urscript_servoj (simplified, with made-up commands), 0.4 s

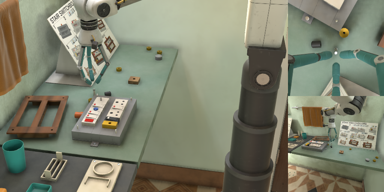R joints 53 44 -72 96 62 -84 50, 569 -248 68, 0 0 -100, 100 -1 0, 17, tips 0 -15 200, 13 7 199, -13 8 199. Torso joints 519. Base. Camera 88 1057 779, 19 -85 -49, -98 -21 -1
servoj([0.9193, 0.7665, -1.2596, 1.6716, 1.0895, -1.4597, 0.8652])
rq_move(230)
set_thumb([0.000, -0.015, 0.200])
set_index([0.013, 0.007, 0.199])
set_middle([-0.013, 0.008, 0.199])
set_torso([0.519])
set_base([0.000, 0.000, 0.0000])

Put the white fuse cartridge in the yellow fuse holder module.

servoj([0.8786, 0.7364, -1.2757, 1.6030, 1.0534, -1.3994, 0.8414])
set_thumb([0.000, -0.015, 0.199])
set_base([0.000, 0.000, -0.0002])
